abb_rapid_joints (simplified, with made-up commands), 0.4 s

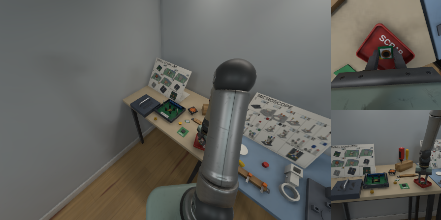R joints 12 34 -10 130 19 18 34, 395 -135 18, 0 0 -100, -95 -30 0, 34. Torso joints 587. Head -5 46. Camera 13 143 740, 69 -6 -72, -8 -100 0
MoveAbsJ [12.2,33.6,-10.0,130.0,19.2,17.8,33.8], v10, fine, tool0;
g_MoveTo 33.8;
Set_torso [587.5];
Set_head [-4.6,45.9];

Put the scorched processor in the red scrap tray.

g_MoveTo 46.8;
